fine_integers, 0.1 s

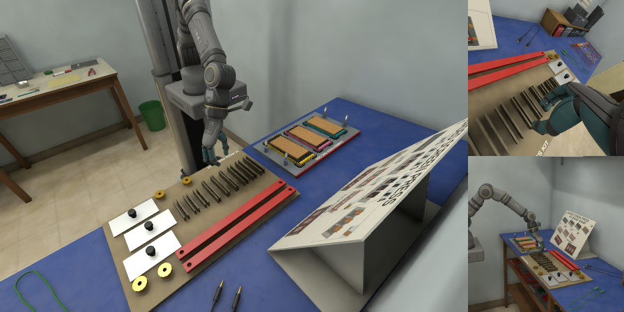R 517 -191 882, 5 20 -98, 25 -95 -19, 30, tips 13 18 105, 20 61 105, 5 61 106. Base. Camera 945 -419 1288, -64 41 -64, 60 80 -9
51705,-19069,88158,-29206,-3583,-1101,2993,1251,1815,10462,2012,6055,10510,522,6080,10566,0,0,0

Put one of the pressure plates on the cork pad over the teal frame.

50711,-25379,87918,-29487,-4893,-985,2967,1301,1845,10450,2017,6074,10555,519,6087,10563,2,10,3
